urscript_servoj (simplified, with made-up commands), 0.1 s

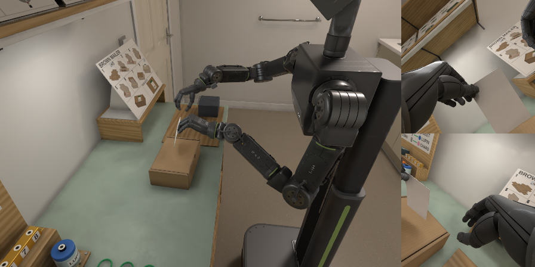R joints 35 52 -39 110 56 -42 26, 559 -165 1049, 21 40 -89, 89 31 34, 20, tips 13 23 104, 18 56 105, 3 56 105, -10 56 102, -23 57 92. L joints 2 0 -32 116 -49 -33 44, 533 11 1061, 83 -12 -55, -55 6 -83, 0, tips 24 -43 104, 15 -37 102, 4 -37 105, -10 -38 102, -23 -40 92. Torso joints 819. Base. Camera 346 826 1599, 11 -82 -56, -99 -13 -1
right: servoj([0.6055, 0.9134, -0.6830, 1.9241, 0.9763, -0.7381, 0.4621])
right: rq_move(192)
right: set_thumb([0.013, 0.023, 0.104])
right: set_index([0.018, 0.056, 0.105])
right: set_middle([0.003, 0.056, 0.105])
right: set_ring([-0.010, 0.056, 0.102])
right: set_little([-0.023, 0.057, 0.092])
left: servoj([0.0289, 0.0055, -0.5548, 2.0189, -0.8480, -0.5787, 0.7734])
left: rq_move(255)
left: set_thumb([0.024, -0.043, 0.104])
left: set_index([0.015, -0.037, 0.102])
left: set_middle([0.004, -0.037, 0.105])
left: set_ring([-0.010, -0.038, 0.102])
left: set_little([-0.023, -0.040, 0.092])
set_torso([0.819])
set_base([0.000, 0.000, 0.0000])

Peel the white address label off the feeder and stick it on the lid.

right: servoj([0.7372, 0.8835, -0.7736, 1.7841, 1.2295, -0.8011, 0.1395])
right: set_thumb([0.013, 0.024, 0.104])
right: set_middle([0.003, 0.055, 0.105])
left: servoj([-0.0233, -0.0733, -0.5470, 1.9489, -1.1699, -0.5147, 0.9717])
left: set_thumb([0.018, -0.041, 0.104])
left: set_index([0.013, -0.039, 0.103])
